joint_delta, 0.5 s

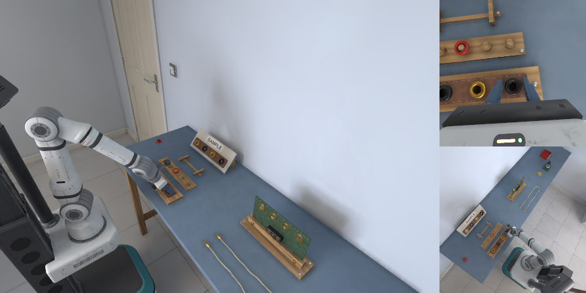R joints 24 -4 139 33 20 129, 440 -124 35, 48 -1 -87, -2 -100 0, 43. Torso joints 318. Base. Camera 80 -942 883, 53 64 -56, 78 -63 2

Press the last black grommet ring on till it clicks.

R500489491472518529500 B500500500
